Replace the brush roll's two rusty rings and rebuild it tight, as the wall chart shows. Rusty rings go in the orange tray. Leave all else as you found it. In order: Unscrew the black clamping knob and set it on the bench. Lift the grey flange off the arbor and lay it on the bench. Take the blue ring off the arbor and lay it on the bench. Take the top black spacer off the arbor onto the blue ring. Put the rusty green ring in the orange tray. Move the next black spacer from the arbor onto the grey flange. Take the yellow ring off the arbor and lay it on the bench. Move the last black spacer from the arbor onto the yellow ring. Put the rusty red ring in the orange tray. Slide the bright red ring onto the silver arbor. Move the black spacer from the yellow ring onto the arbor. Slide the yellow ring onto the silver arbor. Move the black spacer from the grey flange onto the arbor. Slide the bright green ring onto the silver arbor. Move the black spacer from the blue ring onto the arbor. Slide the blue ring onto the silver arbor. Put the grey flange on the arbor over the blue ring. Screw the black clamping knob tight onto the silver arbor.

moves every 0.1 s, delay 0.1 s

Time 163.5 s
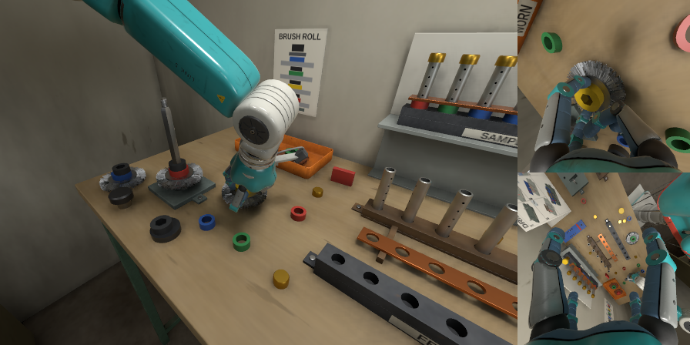C532 R593436254499600499411500546126t500427623i572500623m500572623r428500623e616415193 L495566342485589542588532464000t500477585i533500627m500466626r481500591e448474325 E528531

L495448500e488462501
L492441501
L487439502
L481440503500501501500
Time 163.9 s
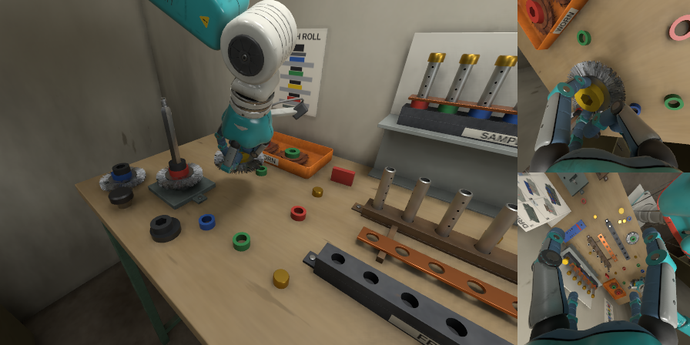C532 R593436253499600499411500546126t500427623i572500623m500572623r428500623e616415193 L492544342485589543588532464000t500477585i533500627m500466626r481500591e441459326 E528531

L473443505
L467448506500501500500
L461453508
L456460509
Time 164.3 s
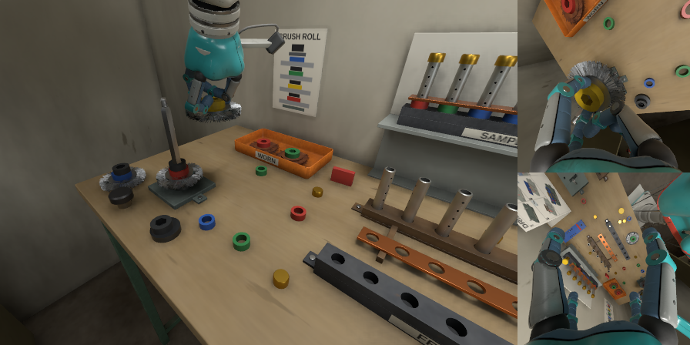C532 R593436253499600499411500546126t500427623i572500623m500572623r428500623e616415193 L480521345486589543587532463000t500477585i533500627m500466626r481500591e425444322 E528531

L455469509e452485480
L459479508500501500500e459491480
L469494505
L480507503
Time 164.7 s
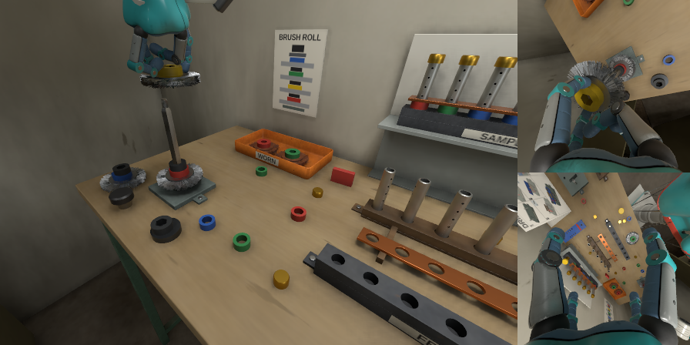C532 R593436253499600499411500546126t500427623i572500623m500572623r428500623e617415193 L462510349486589543587532462000t500477585i533500627m500466626r481500591e405438314 E528531

L490511502
L497507501
L500502499
hold
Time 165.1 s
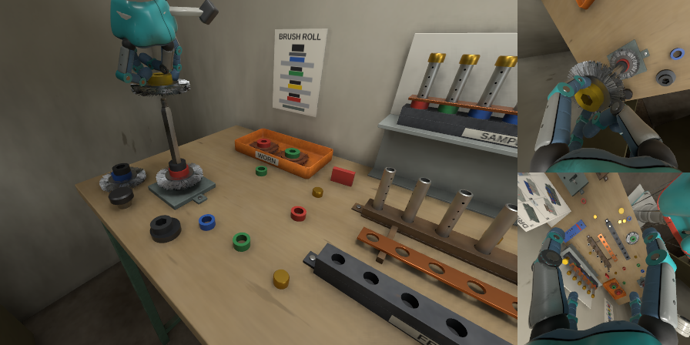C532 R593436253499600499411500546126t500427623i572500623m500572623r428500623e616415193 L458515349486589543587532462000t500477585i533500627m500466626r481500591e400440312 E528531

hold
hold
L499503500499500499500
L499508501498499499500
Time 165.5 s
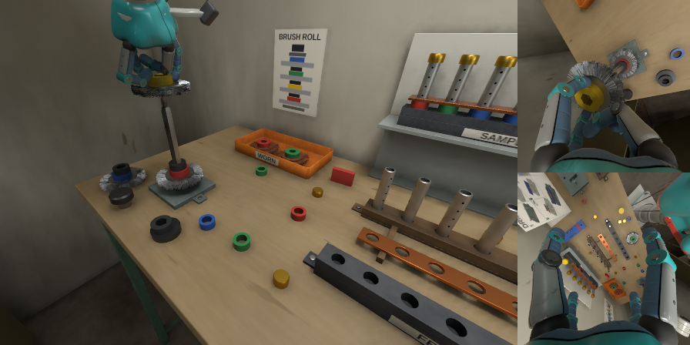C532 R593436253499600499411500546126t500427623i572500623m500572623r428500623e616415193 L458515349486589543587532462000t500477585i533500627m500466626r481500591e400440313 E528531

L499512501
L500514500
L499514499
L499514499
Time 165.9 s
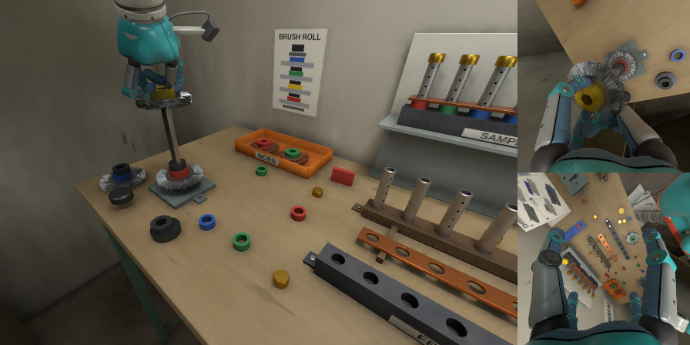C532 R593436253499600499411500546126t500427623i572500623m500572623r428500623e616415193 L458521350486590541587530462000t500477585i533500627m500466626r481500591e401442314 E528531

L500518498
L500522499
L500529499e508512508
L500535499e510515509
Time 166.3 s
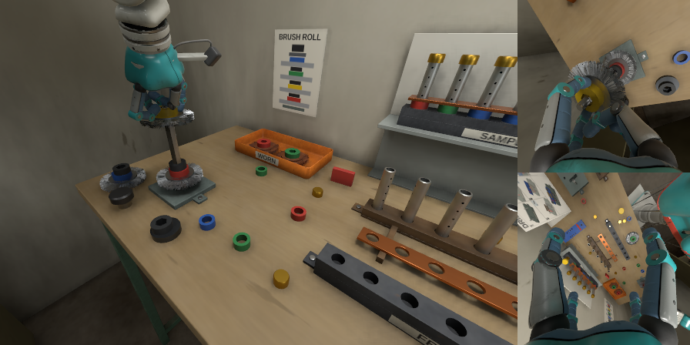C532 R593436253499600499411500546126t500427623i572500623m500572623r428500623e616415193 L458530350486590541587530462000t500477585i533500627m500466626r481500591e403446316 E528531

L500537500e510517509
L500535500
L500527499
L500520499
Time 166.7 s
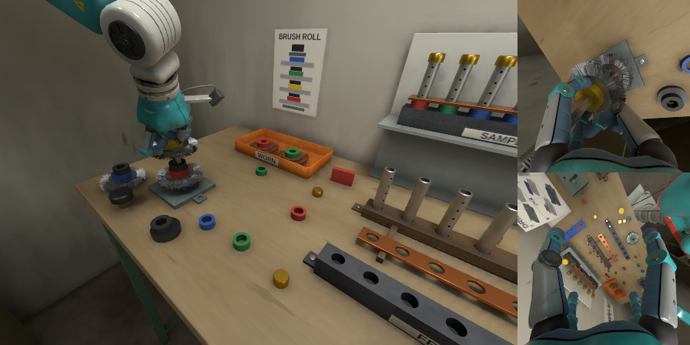C532 R593436253499600499411500546126t500427623i572500623m500572623r428500623e616415193 L458546350486590541587530462000t500477585i533500627m500466626r481500591e408454320 E528531

L499514500
L500510499500500499500
L500504499
hold
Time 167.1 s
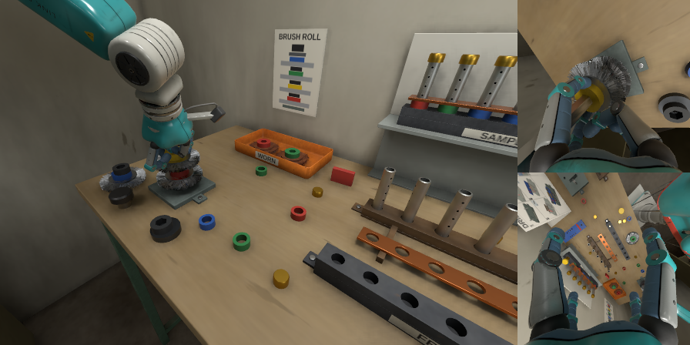C532 R593436253499600499411500546126t500427623i572500623m500572623r428500623e616415194 L458552350487590541588530462000t500477585i533500626m500466626r481500591e409458322 E528531

hold
hold
Li516500500m500487500
Li517500500m500483499
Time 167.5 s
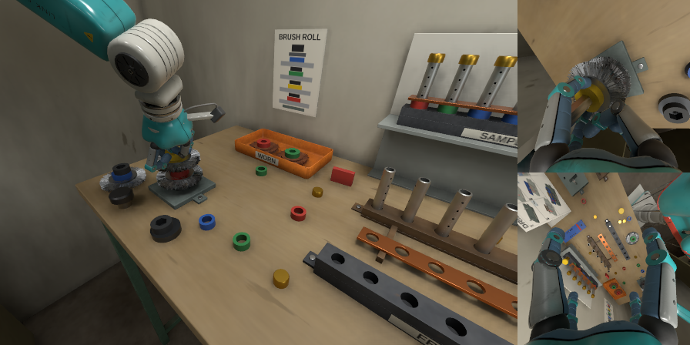C532 R593436253499600499411500546126t500427623i572500623m500572623r428500623e616415194 L458552350487590541588530462000t500477585i533500626m500465626r481500591e409458322 E528531

Li518500500m500482499
Li509500498m500490498
Li500500498m500501498
Li497500498m500505498
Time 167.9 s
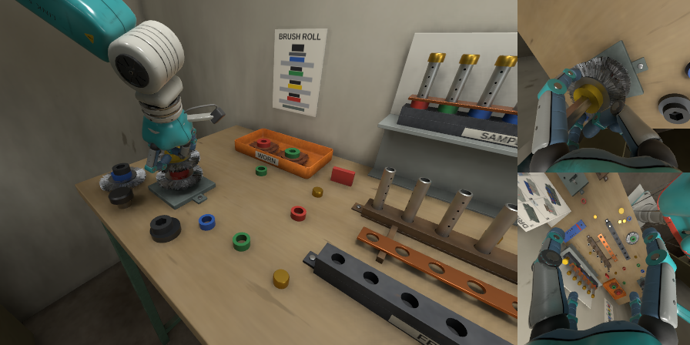C532 R593436253499600499411500546126t500427623i572500623m500572623r428500623e616415193 L458552350487590541588530462014t500477585i549500626m500449625r481500591e409459322 E528531

Li496500498m500505499
Lm500503499
hold
hold
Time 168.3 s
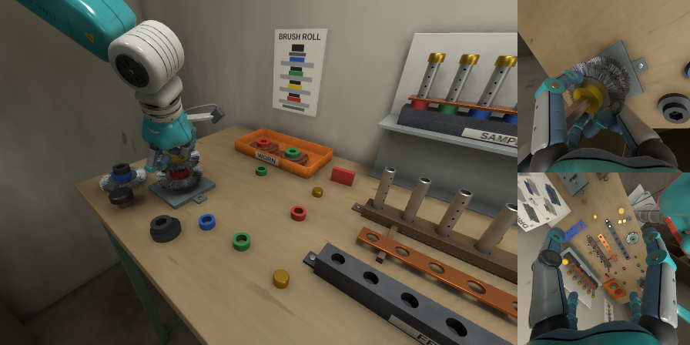C532 R593436253499600499411500546126t500427623i572500623m500572623r428500623e616415193 L458552350487590541588530462009t500477585i545500624m500455624r481500591e409459322 E528531

L499490500
L500482498
L500482491
L500487481500500501500
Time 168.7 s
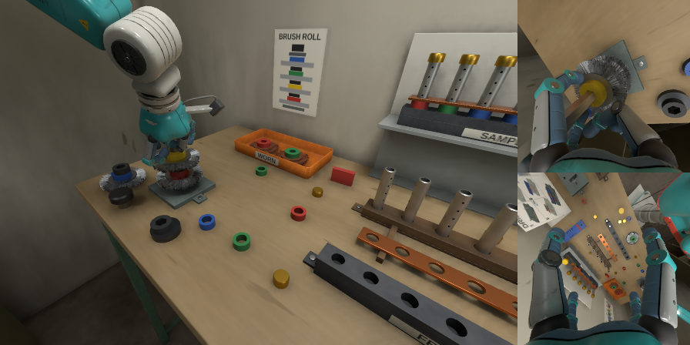C532 R593436253499600499411500546126t500427623i572500623m500572623r428500623e616415193 L458548349487590541588530462008t500477585i545500624m500455623r481500591e408457321 E528531

L500497468
L501507458501501501500e508505504
L501516452
L502520451501501501500
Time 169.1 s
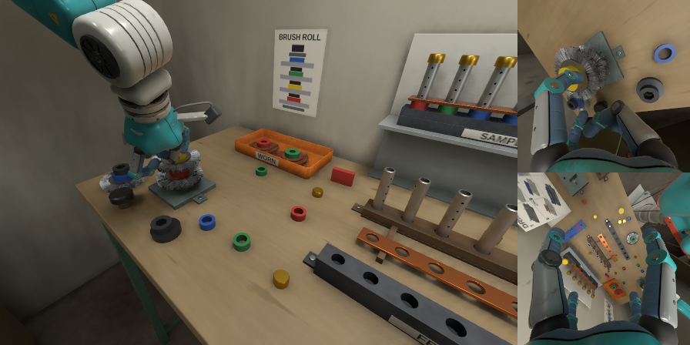C532 R593436253499600499411500546126t500427623i572500623m500572623r428500623e617415193 L459549335487590542587531462008t500477585i545500624m500455623r481500591e409457321 E528531

L501523455501501501500
L501523463501501501500
L501521476
L500517487
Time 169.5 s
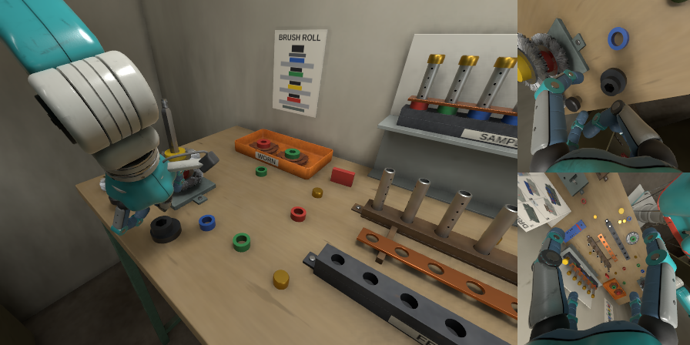C532 R593436253499600499411500546126t500427623i572500623m500572623r428500623e617415193 L460559317486589543586532461008t500477585i545500624m500455623r481500591e416468324 E528531

L499510495
L499503498
hold
hold
hold
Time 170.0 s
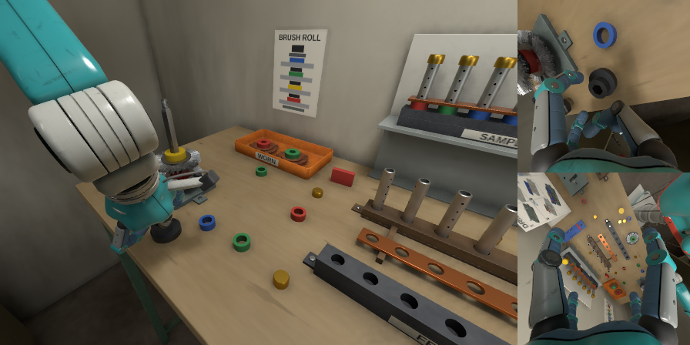C532 R593436253499600499411500546126t500427623i572500623m500572623r428500623e617415193 L460563315486589543586532461008t500477585i545500624m500455623r481500591e418473325 E528531

Re498504501 L500506500501501500500
L500513500501502500500
L499514499
L499512500
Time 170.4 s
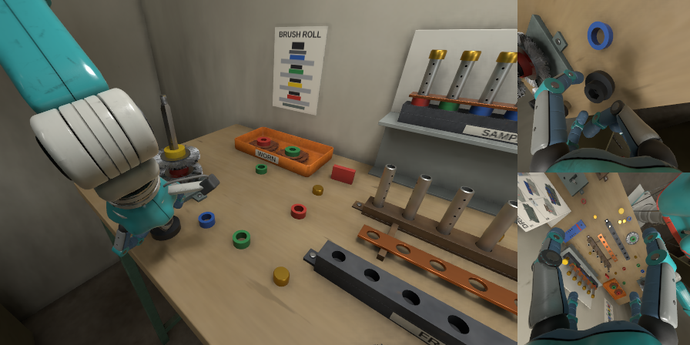C532 R593435253499600499411500546126t500427623i572500623m500572623r428500623e616414194 L460565315487589544586532460008t500477585i545500624m500455623r481500591e419474325 E528531

L499511499
L500508499
hold
hold
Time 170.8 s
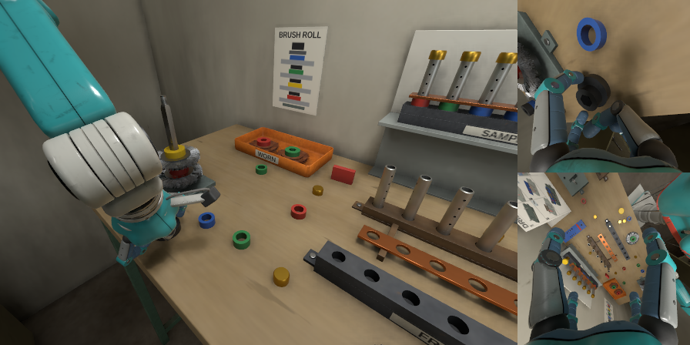C532 R593435253499600499411500546126t500427623i572500623m500572623r428500623e616414194 L459570315487589544585533460008t500477585i545500624m500455623r481500591e420478324 E528531

hold
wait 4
Li485500500m500514500
Li487500501m500513501
Li487500501m500512501
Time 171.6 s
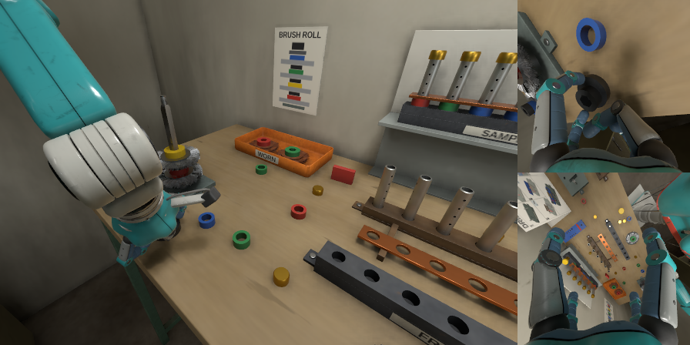C532 R593435253499600499411500546126t500427623i572500623m500572623r428500623e616414194 L460570315487589544586532460003t500477585i539500624m500460624r481500591e420478324 E528531

Li487500500m500512500
Li486500499m500513499
Li485500498m500514498
Lm500514498
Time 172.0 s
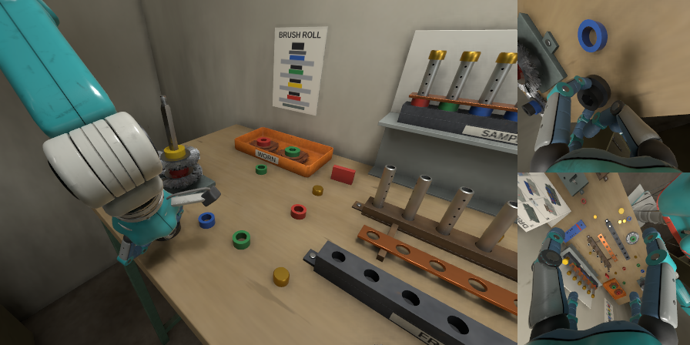C532 R593435253499600499411500546126t500427623i572500623m500572623r428500623e616414194 L460569316487589544586532460000t500477585i532500626m500471625r481500591e420478325 E528531

L499501499499500500500m500514497
hold
hold
L499493499
L499484499
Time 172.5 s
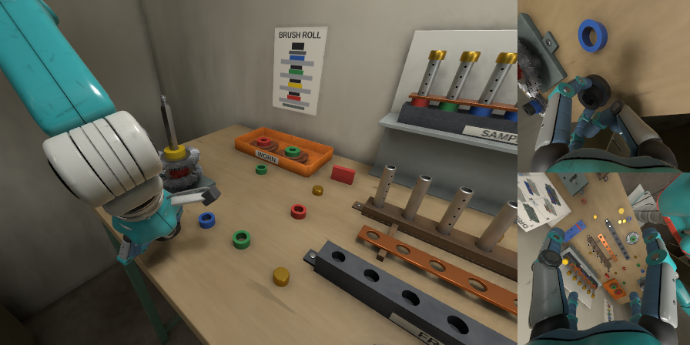C532 R593435253499600499411500546126t500427623i572500623m500572623r428500623e616414194 L460569316487589544586533460000t500477585i532500626m500473625r481500591e420478325 E528531

L500469501
L501457502
L503446506500499500500e490457497
L505440512e490452493
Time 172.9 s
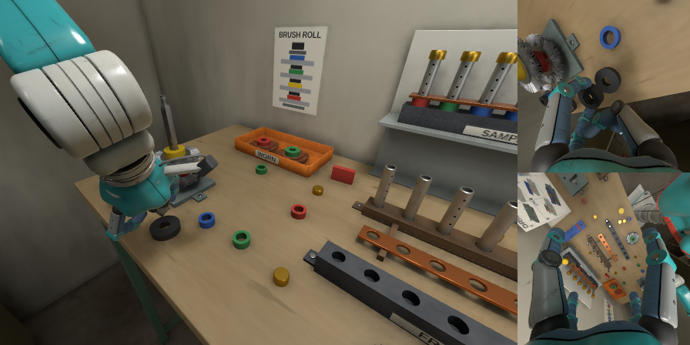C532 R593435253499600499411500546126t500427623i572500623m500572623r428500623e616414194 L460555316487589544586532460000t500477585i532500626m500474625r481500591e416469324 E528531

L510442522500499500500
L513448531
L510453540500499500500
L504456545500499500500
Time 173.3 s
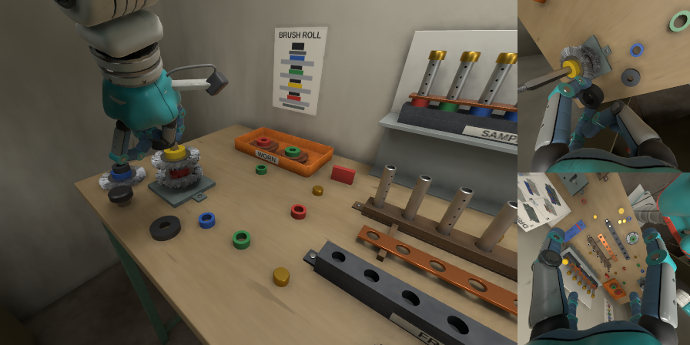C532 R593435253499600499411500546126t500427623i572500623m500572623r428500623e616414194 L464531327487589544586532461000t500477585i532500626m500474625r481500591e411450321 E528531

L494460545500499500500
L486465540500499500500
L484479531
L488494522
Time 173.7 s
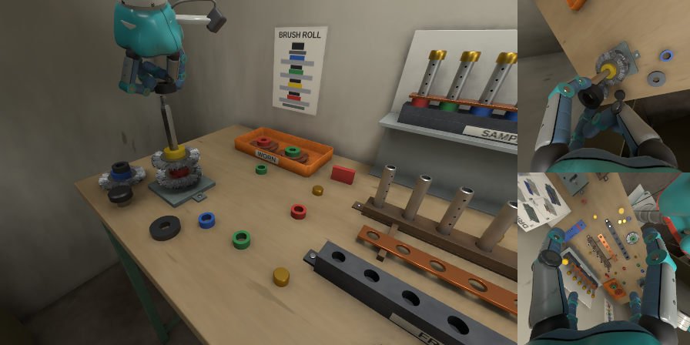C532 R593435253499600499411500546126t500427623i572500623m500572623r428500623e616414194 L461515345486589543587532462000t500477585i532500626m500474625r481500591e403442315 E528531

L493503512
L497505504
Le501498500
hold
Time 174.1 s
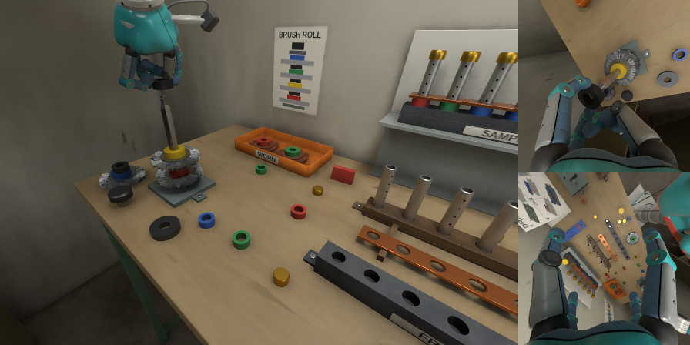C532 R593435253499600499411500546126t500427623i572500623m500572623r428500623e616414194 L458517350485589543587532462000t500477585i532500626m500474625r481500591e400443314 E528531

hold
hold
L498501500500501500500
L497502500500503500500
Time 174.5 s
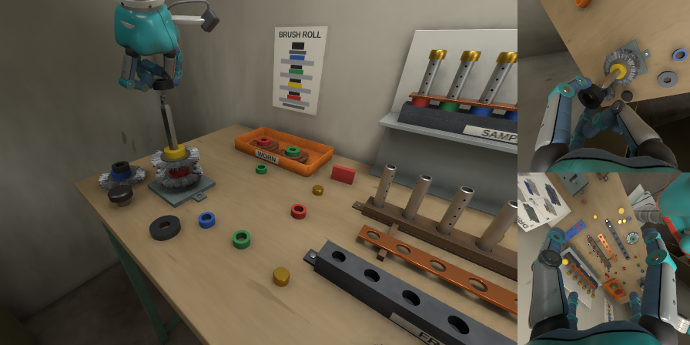C532 R593435253499600499411500546126t500427623i572500623m500572623r428500623e616414194 L458517350486589543587532462000t500477585i532500626m500474625r481500591e400442314 E528531

L497502500499504500500
L497502499499505500500
L497503499499504500500
L498505500500503500500
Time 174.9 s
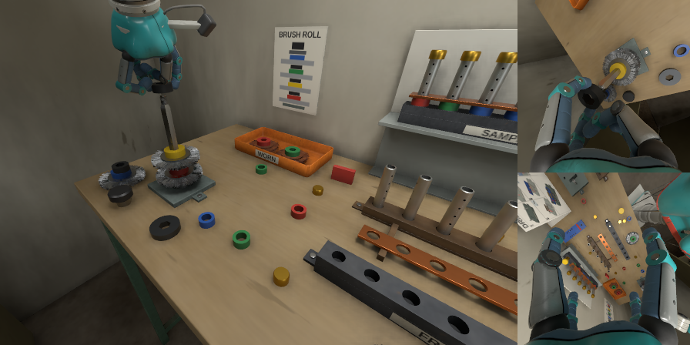C532 R593435253499600499411500546126t500427623i572500623m500572623r428500623e616414194 L457518350488590543584532456000t500477585i532500626m500474625r481500591e399443313 E528531

L499509500500502500500
L499513499
L499516499
L500517500
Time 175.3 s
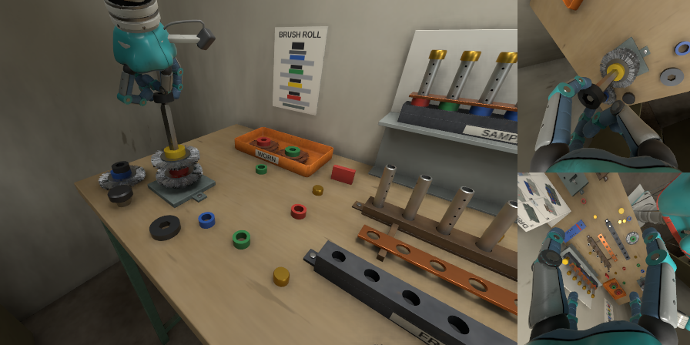C532 R593435253499600499411500546126t500427623i572500623m500572623r428500623e616414194 L457523350489590543583532454000t500477585i532500626m500474625r481500591e398445313 E528531

L500520499
L500524500
L500530500
L500534500e511515509
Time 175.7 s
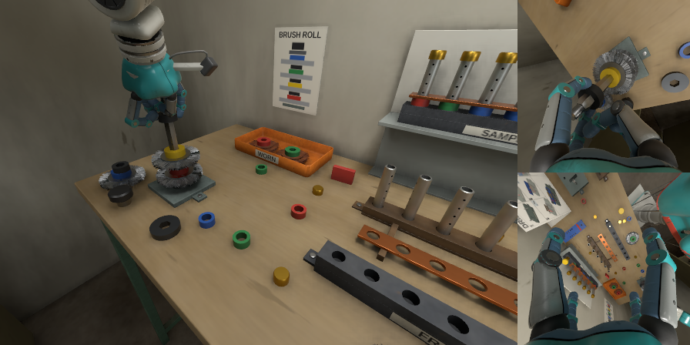C532 R593435253499600499411500546126t500427623i572500623m500572623r428500623e616414194 L457533350489590543583532454000t500477585i532500626m500473625r481500591e401449316 E528531

L500530500
L500523500
L499517500
L499511500
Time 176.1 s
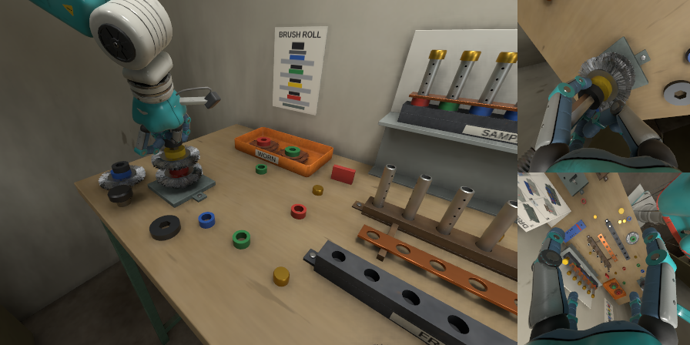C532 R593435253499600499411500546126t500427623i572500623m500572623r428500623e616414194 L457545350489590543583532454000t500477585i532500626m500474625r481500591e404455319 E528531

L500505499
hold
hold
hold
Li507500500m500494500
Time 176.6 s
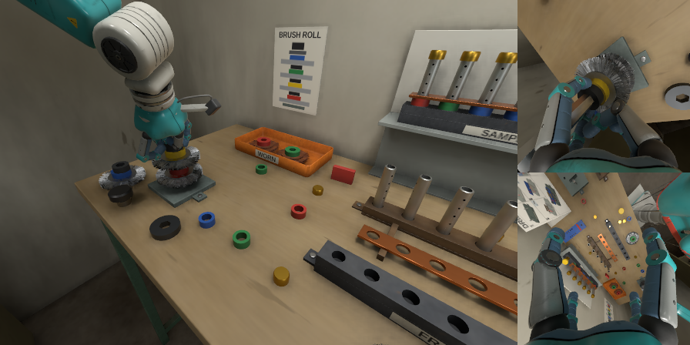C532 R593435253499600499411500546126t500427623i572500623m500572623r428500623e616414194 L457547350489589543583532454000t500477585i532500626m500473625r481500591e405457320 E528531

Li517500500m500485501
Li518500500m500484501
Li516500499m500485500
Li503500498m500489498
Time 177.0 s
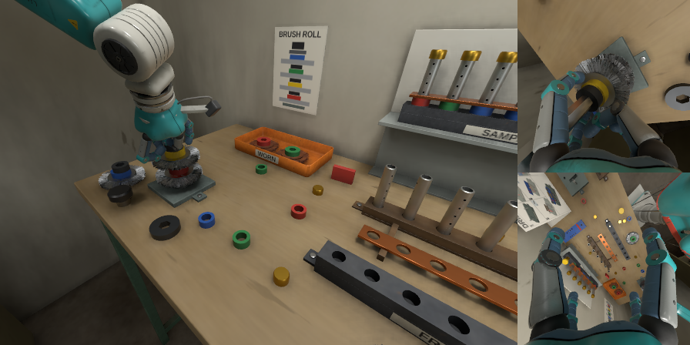C532 R593435253499600499411500546126t500427623i572500623m500572623r428500623e616414194 L457548350489590543583532454003t500477585i546500627m500461626r481500591e405457320 E528531

Li498500498m500495497
Li496500498m500499498
Li497500498
Lm500501499
hold
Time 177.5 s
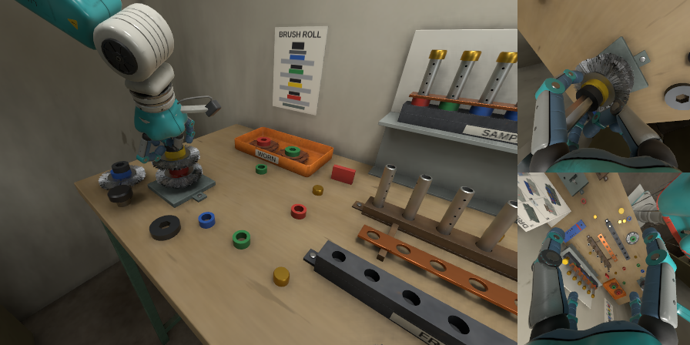C532 R593435253499600499411500546126t500427623i572500623m500572623r428500623e616414194 L457548350489590543583532454008t500477585i545500623m500455623r481500591e405457320 E528531

hold
L500487500
L500473500499500500500
L501457499497500499500
L502446499494500499500
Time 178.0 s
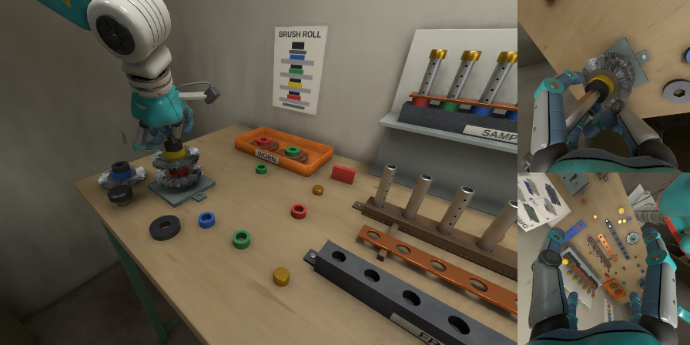C532 R593435253499600499411500546126t500427623i572500623m500572623r428500623e616414194 L457541350489590542583532454008t500477585i545500623m500456623r481500591e404454318 E528531

L507441497491500498500e490470487
L512444495490500497500
L519459493490500498500
L525479489491500498500
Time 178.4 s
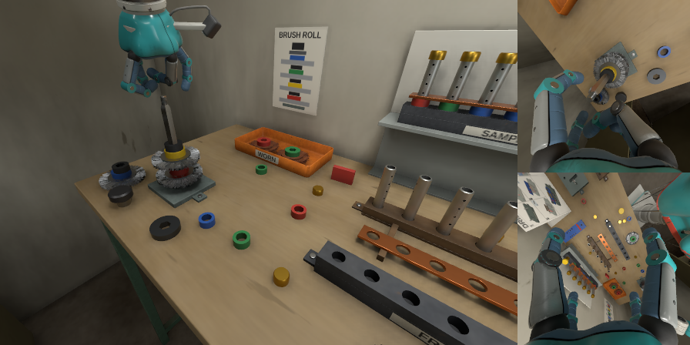C532 R593435253499600499411500546126t500427623i572500623m500572623r428500623e616414194 L461517349492595530584523451008t500477585i545500623m500455623r481500591e400443313 E528531

L533502482491500498500
L537518475489500497500
L534527464488500497500e530511515
L527531456488499497500e525512512
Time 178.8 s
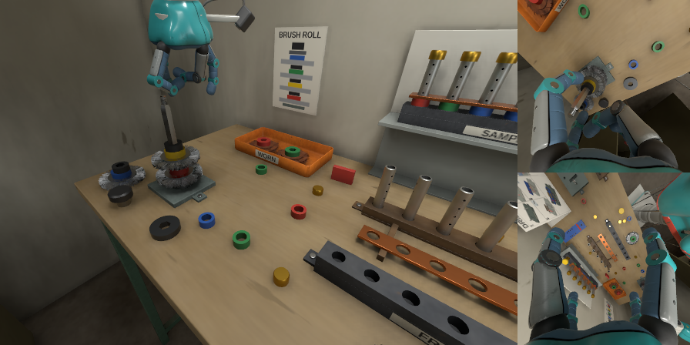C532 R593435253499600499411500546126t500427623i572500623m500572623r428500623e616414194 L475520340496599515584512448008t500477585i545500623m500455623r481500591e409443318 E528531

L519536458489499497500
L512540466491500497500
L506535480494500498500
L502526491497500499500
